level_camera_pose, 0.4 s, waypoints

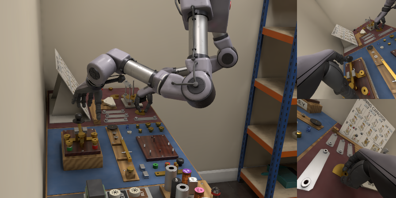R 5 704 1767, -5 100 -1, -100 -5 -1, 13, tips 15 32 124, 22 60 125, 5 59 125, -12 43 55, -28 40 51. L -181 510 1253, -3 100 5, 50 5 -87, 96, tips 15 12 123, 26 -105 124, 5 -106 125, -16 -106 122, -40 -102 103. Base. Camera 721, 2 34 94, 100 -5 0
R501676692495600499400495499013t500500500i500500500m500500500r500500500l500500500 L455628563497600505550505413096t500500500i500500500m500500500r500500500l500500500 B500500500

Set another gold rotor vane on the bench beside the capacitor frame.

R501676692495600499400495499015t500499500i500501500m500501500
